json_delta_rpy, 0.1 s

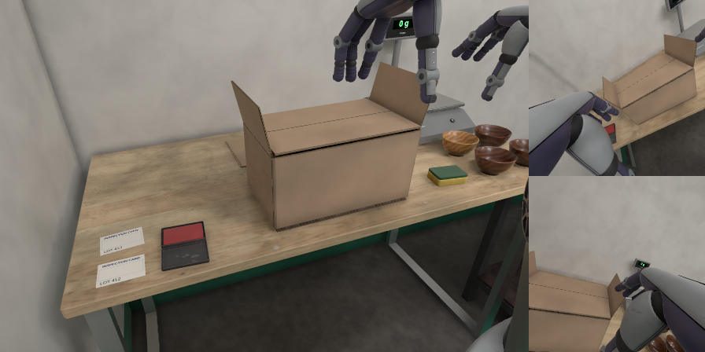R 300 -209 1294, 46 1 -89, 67 -66 34, 106, tips 16 -12 136, 28 115 137, 6 116 138, -18 116 134. L 316 60 1330, 0 0 -100, -97 24 0, 106, tips 17 12 136, 28 -115 137, 6 -116 138, -18 -116 134. Camera 75 493 1462, 66 -56 -51, -67 -75 -4

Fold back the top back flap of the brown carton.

{"right": {"position": {"x": 19.6, "y": 0.0, "z": -3.7}, "rotation": {"roll": -2.3, "pitch": -6.2, "yaw": 0.9}}}
